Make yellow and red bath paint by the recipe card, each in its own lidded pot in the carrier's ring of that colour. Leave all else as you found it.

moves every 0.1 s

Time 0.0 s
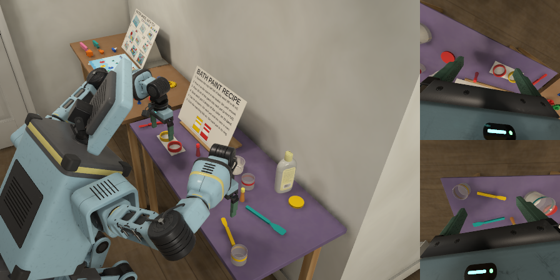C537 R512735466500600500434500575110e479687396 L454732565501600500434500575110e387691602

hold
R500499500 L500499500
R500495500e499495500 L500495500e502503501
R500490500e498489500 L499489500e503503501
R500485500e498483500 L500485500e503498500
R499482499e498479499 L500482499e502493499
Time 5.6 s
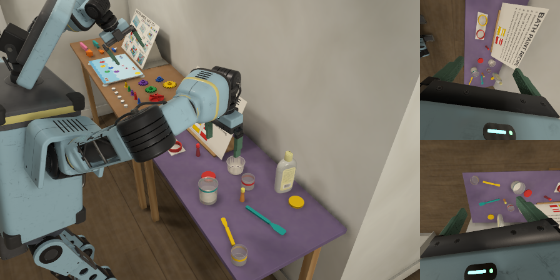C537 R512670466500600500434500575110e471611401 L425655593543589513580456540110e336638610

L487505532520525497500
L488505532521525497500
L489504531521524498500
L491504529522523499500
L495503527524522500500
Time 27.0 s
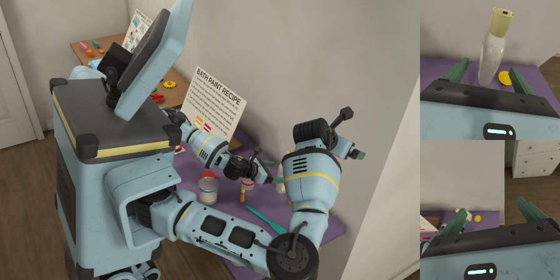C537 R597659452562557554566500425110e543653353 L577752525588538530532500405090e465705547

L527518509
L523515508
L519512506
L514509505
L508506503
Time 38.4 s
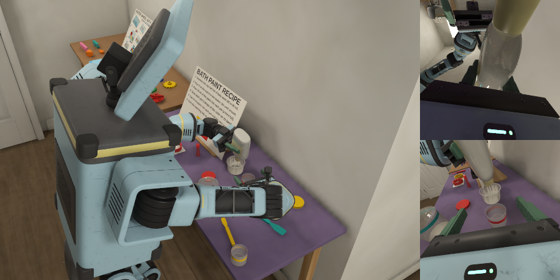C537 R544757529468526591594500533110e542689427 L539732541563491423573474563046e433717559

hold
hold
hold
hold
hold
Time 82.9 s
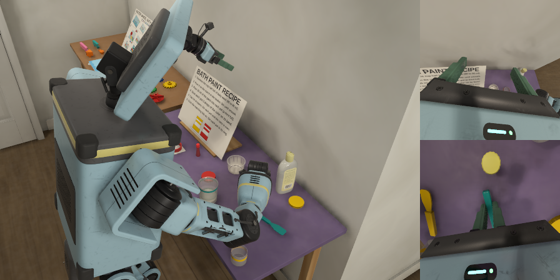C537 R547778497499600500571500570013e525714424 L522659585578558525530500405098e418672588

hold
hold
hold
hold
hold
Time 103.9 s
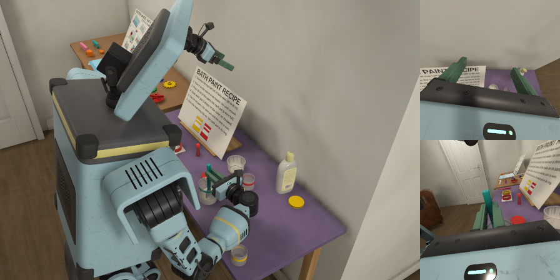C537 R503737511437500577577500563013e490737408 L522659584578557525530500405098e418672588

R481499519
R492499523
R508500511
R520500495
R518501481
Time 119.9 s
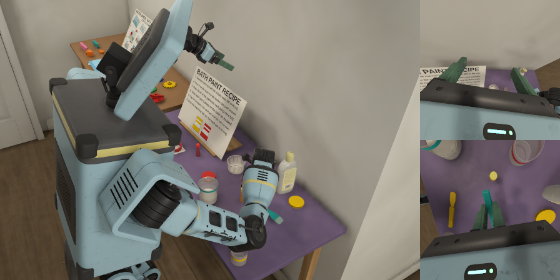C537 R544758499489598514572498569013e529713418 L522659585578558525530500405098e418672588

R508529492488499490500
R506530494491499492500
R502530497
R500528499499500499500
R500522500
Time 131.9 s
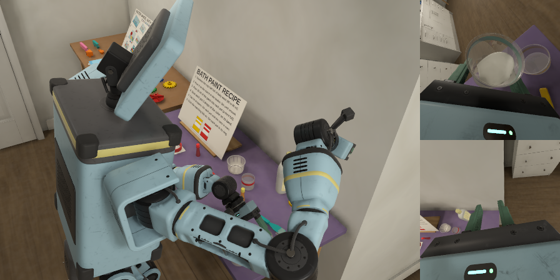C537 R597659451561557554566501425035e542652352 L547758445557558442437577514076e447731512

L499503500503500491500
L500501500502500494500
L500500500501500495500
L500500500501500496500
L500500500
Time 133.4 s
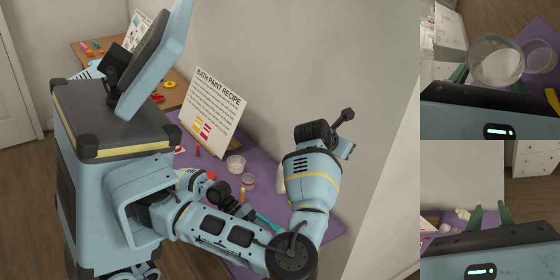C537 R597659451561557554566500425035e542652352 L547759445565552444448584518076e443733512

L499499500501500498500
L499499500501500497500
L500500500
L500500500500500499500
hold
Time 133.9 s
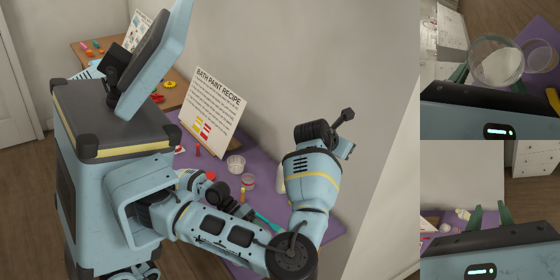C537 R597659451561557554566500425035e542652352 L547759445566551445451585519076e442733512

hold
hold
L500499500501500498500
L500499500501500497500
L500500500
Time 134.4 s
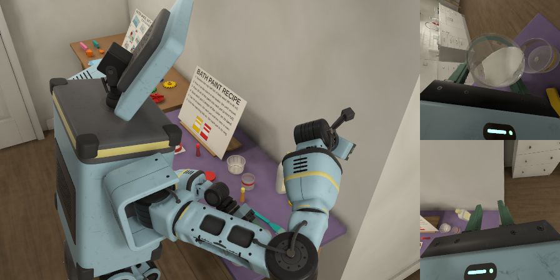C537 R597659451561557554566501425035e542652352 L547759445567550445453586520076e441734512

L500500500500500499500
hold
hold
hold
L500500500501500498500
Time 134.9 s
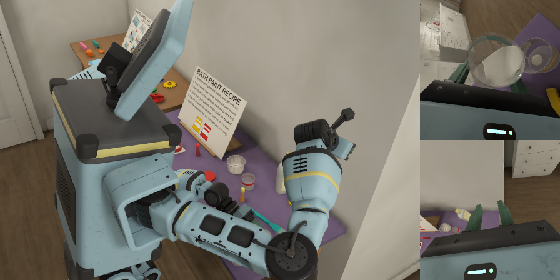C537 R597659451561557554566500425035e542652352 L547759445568549445454586520076e441734512

L500500500501500497500
hold
hold
hold
hold
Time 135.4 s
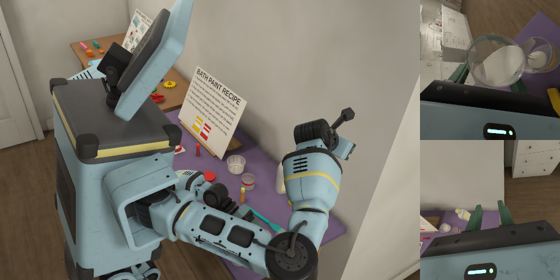C537 R597659451561557554566500425035e542652352 L547759445569548445456587520076e441734512

L500499500501500498500
L499499500501500497500
L499500500501500498500
hold
hold
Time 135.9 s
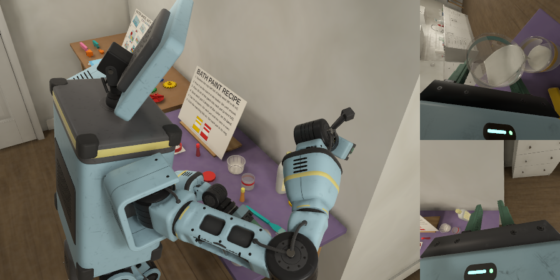C537 R597659451561557554566500425035e542652352 L547759445570547446458588522076e440734511

hold
L500499500500500498500
L500499500500500497500
hold
hold
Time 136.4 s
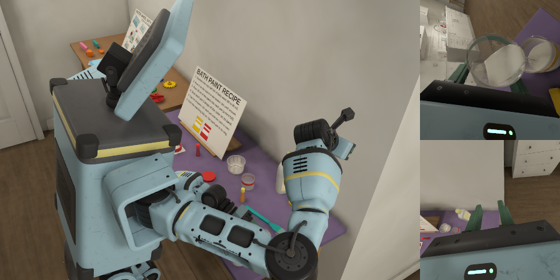C537 R597659451561557554566500425035e542652352 L547758445571545446461589522076e439735511

hold
hold
hold
hold
hold
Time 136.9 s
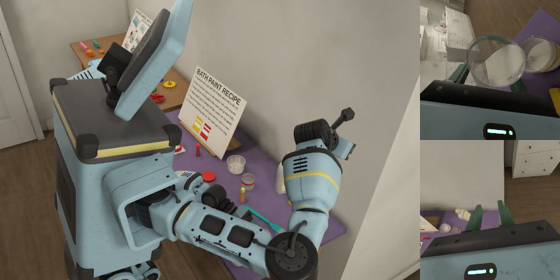C537 R597659451561557554566500425035e542652352 L547758445571545446461589522076e439735511

hold
hold
hold
hold
hold
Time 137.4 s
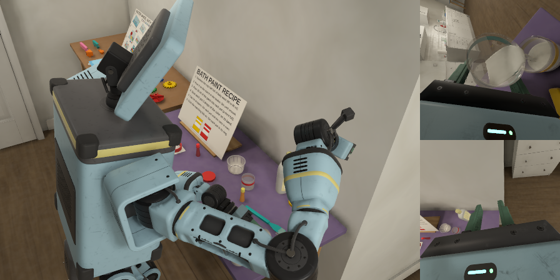C537 R597659451561557554566500425035e542652352 L547758445571545446461589522076e439735511

L499500500501500499500
L499500500501500498500
hold
hold
hold
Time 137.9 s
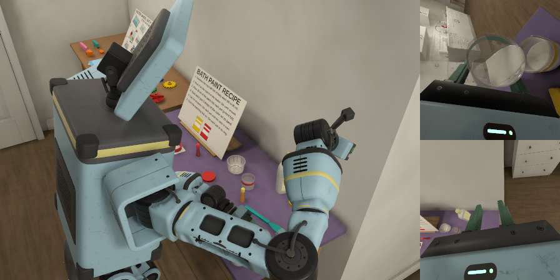C537 R597659451561557554566500425035e542652352 L546759445572544447462590523076e439735511

hold
L500499500500500499500
L500499500501500498500
hold
hold
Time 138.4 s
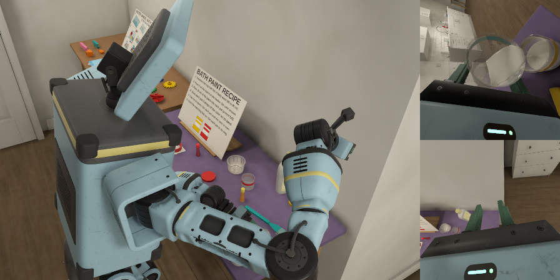C537 R597659451561557554566500425035e542652352 L546758445573543447464590524076e438735511

hold
hold
hold
hold
hold
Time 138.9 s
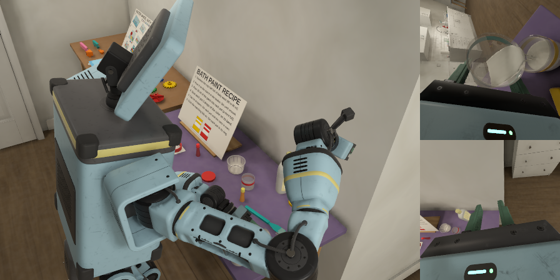C537 R597659451561557554566500425035e542652352 L546758445573543447464590524076e438735511

L501500500497500509500
L502500501494500518500e517493505
L501498501492500521500
L500497500492500521500
L499492499493500520500
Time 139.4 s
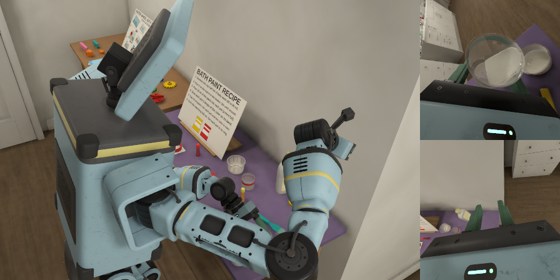C537 R597659451561557554566500425035e542652352 L547757445556558441436575513076e446732512

L498490499494500518500
L499493500496500511500
hold
hold
hold
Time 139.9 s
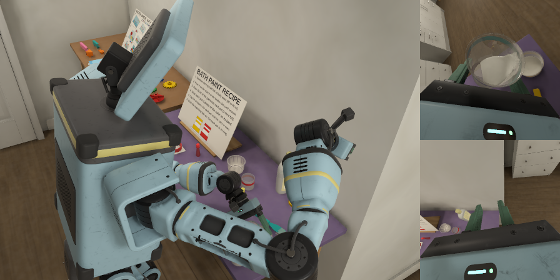C537 R597659451561557554566500425035e542652352 L546755445548562438426567510076e450730512

hold
hold
hold
hold
hold
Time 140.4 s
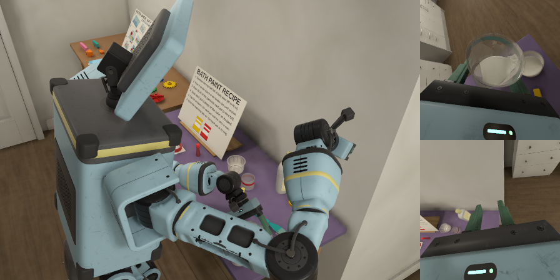C537 R597659451561557554566500425035e542652352 L547755445548562438426567510076e450730512

hold
hold
hold
hold
hold
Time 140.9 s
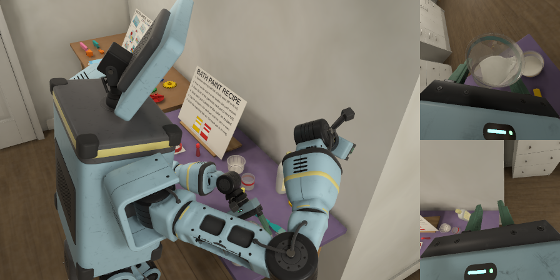C537 R597659451561557554566500425035e542652352 L547755445548562438426567510076e450730512

hold
hold
hold
hold
hold
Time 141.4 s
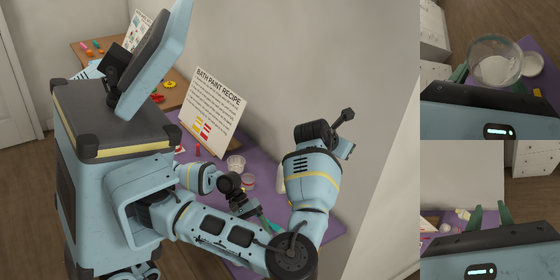C537 R597659451561557554566500425035e542652352 L547755445548562438426567510076e450730512

hold
hold
hold
hold
hold
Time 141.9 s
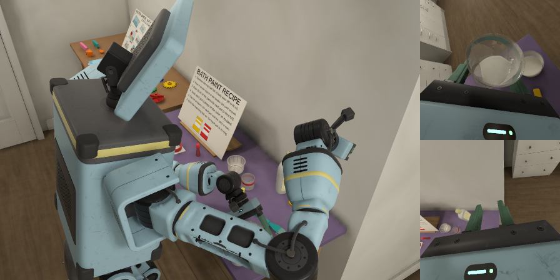C537 R597659451561557554566500425035e542652352 L547755445548562438426567510076e450730512

hold
hold
hold
hold
hold
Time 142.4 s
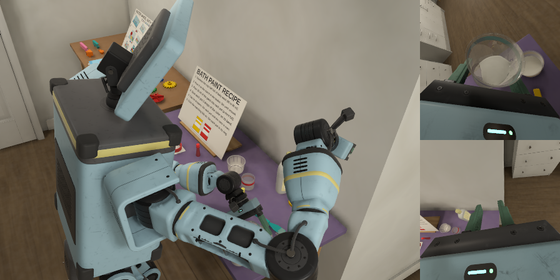C537 R597659451561557554566500425035e542652352 L547755445548562438426567510076e450730512

hold
hold
hold
hold
hold
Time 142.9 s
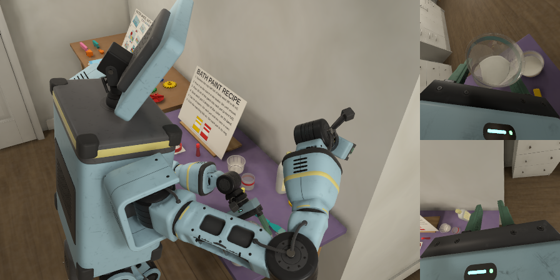C537 R597659451561557554566500425035e542652352 L547755445548562438426567510076e450730512

hold
hold
L501491510500498500500
L503481521500496501500
L504473531500493501500
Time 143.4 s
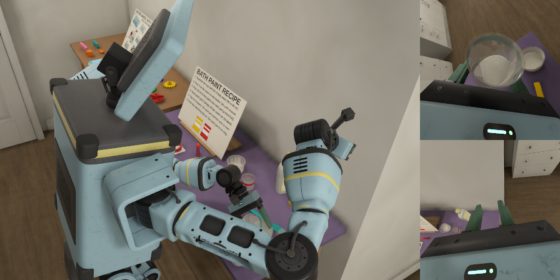C537 R597659451561557554566501425035e542652352 L547751450549562440425566507076e450730514

L505471536500492500500e498498520
L506477543500491500500
L506484547499491501500
L506492550499491501500
L506496551500491500500
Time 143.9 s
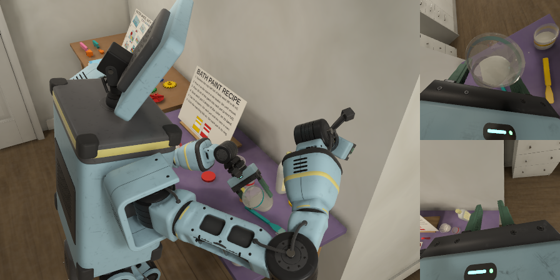C537 R597659451561557554566501425035e542652352 L550741474558563448425565494076e447729525

L506499551500491500500
L506500551499491500500
L507500552499491501500e494495521
L506500552500491501500e495494521
L506500551500491500500e495494519
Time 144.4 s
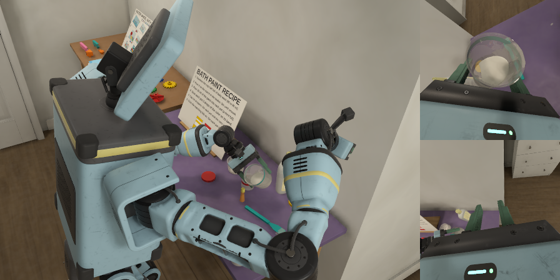C537 R597659451561557554566501425035e542652352 L553740505566563459426564479076e443727536

L506501551500491500500e496495517
L506499552500491500500
L505502552499491501500
L506507550500491500500
L506515549500491500500
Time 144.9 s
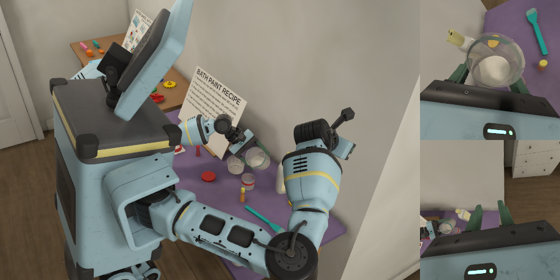C537 R597659451561557554566500425035e542652352 L557743534572563471431564467076e442724544

L505523544500491501500
L504528538500491501500
L503527530500493500500
L502521522500495500500
L501511512500497500500
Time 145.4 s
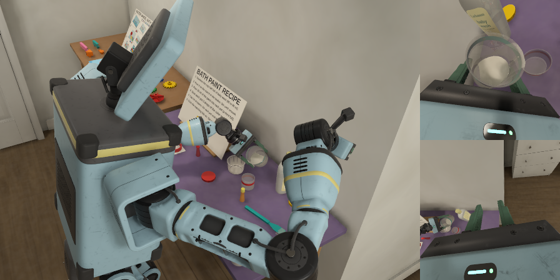C537 R597659451561557554566500425035e542652352 L558756551574564480435563458076e442723545

hold
R500500500
hold
hold
hold
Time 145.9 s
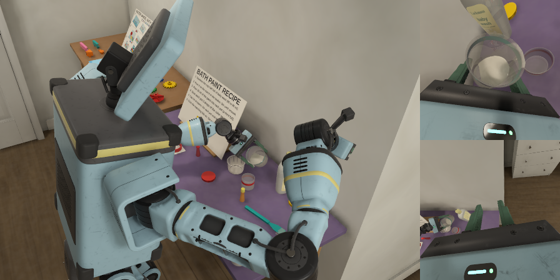C537 R597659451561557554566500425035e542652352 L558756551575564480435563458076e442723545

hold
L498502496504500497500
L495504493508500495500
L494505492510500494500
L496503494510500494500
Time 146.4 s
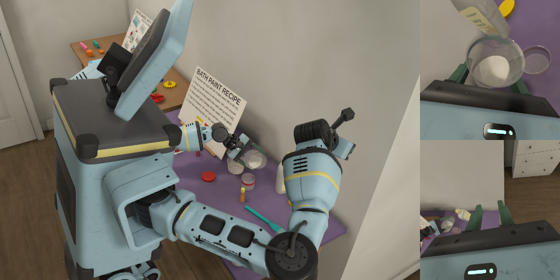C537 R597659451561557554566501425035e542652352 L557758548579560487440572466076e438726543

L498503496510500494500
L499503498510500494500
L499503499510500494500
L500501499510500494500
L500501499510500494500
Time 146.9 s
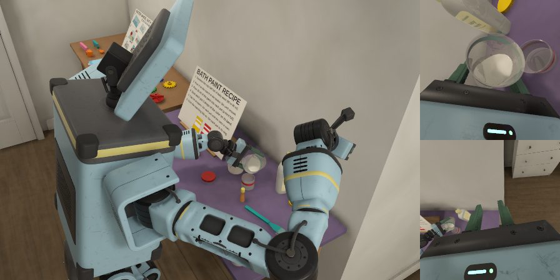C537 R597659451561557554566500425035e542652352 L556759548585553497448583479076e433730539

L500500499509500494500
L499500500508500495500
L500499500507500496500
L500500500505500497500
L500500500504500497500
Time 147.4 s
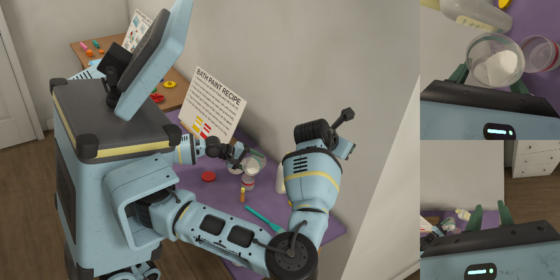C537 R597659451561557554566500425035e542652352 L556759547589545504455589492076e430732536

hold
hold
hold
hold
L500499499501500499500
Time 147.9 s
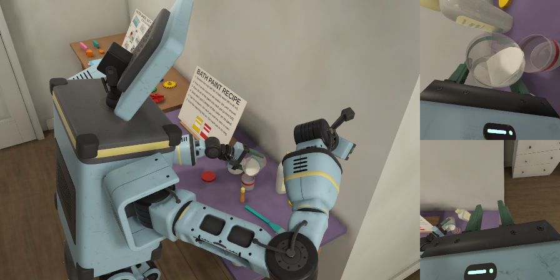C537 R597659451561557554566500425035e542652352 L556759547590544505456590493076e430732535

L499499499503500498500
hold
hold
hold
hold
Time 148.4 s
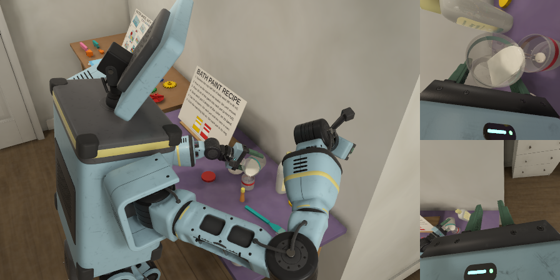C537 R597659451561557554566500425035e542652352 L556759547590542506458591496076e429733535

hold
L500499500502500499500
L500499500503500499500
L500499499
hold
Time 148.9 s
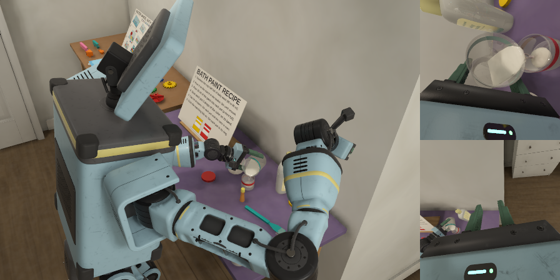C537 R597659451561557554566500425035e542652352 L556758547591541507459591498076e429733534

hold
hold
L500500501500500499500
hold
L499500500502500499500
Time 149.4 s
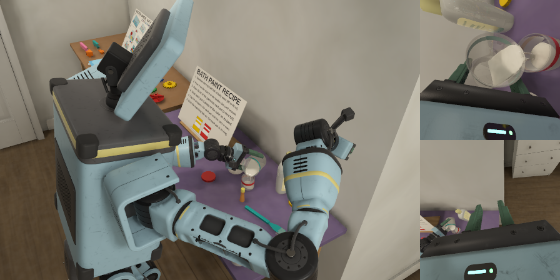C537 R597659451561557554566500425035e542652352 L556758547591540508460591499076e429733534

L499499499503500498500
hold
hold
hold
hold
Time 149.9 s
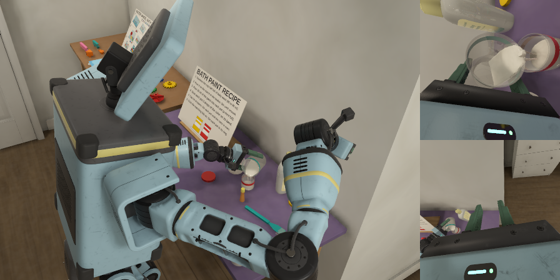C537 R597659451561557554566500425035e542652352 L556758547592539508461592501076e428733533

L500499500
L500499500501500500500
L500498500503500499500
L500499499
hold
